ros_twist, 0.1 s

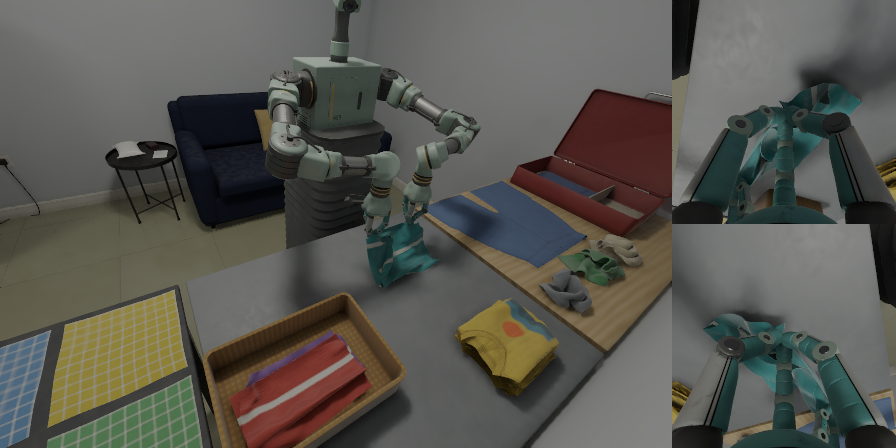R 451 -107 912, 0 0 -100, -47 88 0, 0, tips 0 -11 146, 3 3 147, -6 4 146. L 459 64 914, -1 0 -100, 53 85 -1, 0, tips 0 9 145, 5 -3 146, -9 -3 146. Base. Camera 963 -643 1492, -63 48 -61, 55 83 8

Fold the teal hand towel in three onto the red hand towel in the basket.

right_twist: {linear: {x: 0.066, y: -0.007, z: 0.083}, angular: {x: 0.02, y: -0.13, z: 0.00}}
right_gripper: {position: 0.041}
right_thumb: {thumb_x: 0.000, thumb_y: 0.000, thumb_z: 0.000}
right_index: {index_x: 0.000, index_y: 0.000, index_z: 0.000}
right_middle: {middle_x: 0.000, middle_y: 0.000, middle_z: 0.000}
left_twist: {linear: {x: 0.064, y: -0.001, z: 0.087}, angular: {x: 0.01, y: -0.09, z: 0.00}}
left_gripper: {position: 0.038}
left_thumb: {thumb_x: 0.000, thumb_y: 0.000, thumb_z: 0.000}
left_index: {index_x: 0.000, index_y: 0.000, index_z: 0.000}
left_middle: {middle_x: 0.000, middle_y: 0.000, middle_z: 0.000}
cmd_vel: {linear: {x: 0.000, y: 0.000}, angular: {z: 0.00}}
